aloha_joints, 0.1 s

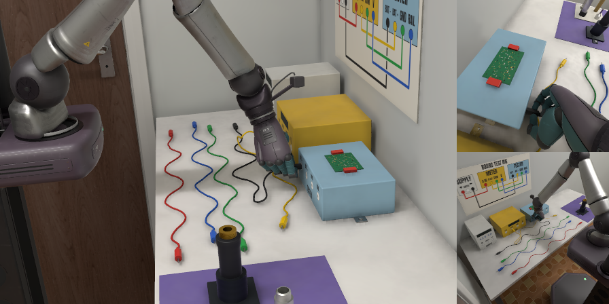R joints 16 50 31 104 102 -40 -6, 577 23 32, 41 34 -84, -7 -91 -41, 0, tips 15 36 105, 18 58 107, 6 45 63, -10 43 56, -22 42 51. Torso joints 685. Base. Camera 343 -1234 608, 6 92 -38, 99 -10 -7
[0.282, 0.876, 0.538, 1.808, 1.787, -0.706, -0.106, 0.00, 0.015, 0.036, 0.105, 0.018, 0.058, 0.107, 0.006, 0.045, 0.063, -0.010, 0.043, 0.056, -0.022, 0.042, 0.051, 0.685, 0.000, 0.000, 0.000]

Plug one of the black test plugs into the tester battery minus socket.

[0.276, 0.894, 0.546, 1.761, 1.803, -0.719, -0.137, 0.00, 0.022, 0.063, 0.085, 0.025, 0.031, 0.086, 0.006, 0.044, 0.063, -0.010, 0.042, 0.056, -0.021, 0.041, 0.052, 0.685, 0.000, 0.000, 0.000]
